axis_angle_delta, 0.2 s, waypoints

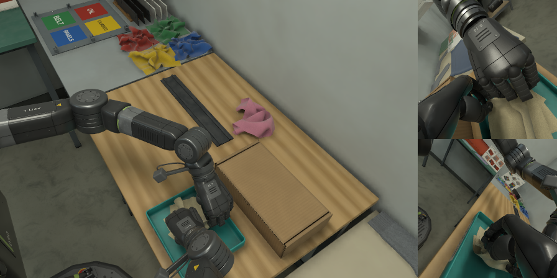R 413 -166 57, 7 20 -98, -2 98 20, 0, tips 15 51 120, 21 56 125, 3 57 125, -13 52 122, -28 54 110. L 503 -166 57, 0 7 -100, 0 100 7, 0, tips 16 -46 121, 21 -60 125, 5 -55 124, -13 -54 122, -28 -55 110. Base. Camera 286 -503 841, 35 55 -76, 84 -54 0

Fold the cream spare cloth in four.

right position: 0.0 -2.3 -0.9; rotation: 1.00 0.05 -0.07 0.9; thumb: 0.4 1.6 -0.9; index: -0.1 -1.6 -0.7; middle: 0.1 -0.8 -0.4; ring: 0.0 0.1 0.0; little: 0.0 0.1 0.0
left position: 0.0 -2.2 -0.8; rotation: -1.00 -0.04 0.06 1.5; thumb: 0.2 -2.1 -1.1; index: -0.1 1.7 -0.6; middle: 0.0 0.4 -0.2; ring: 0.0 -0.1 0.0; little: 0.0 0.0 0.0
base: 0.0 0.0 0.0
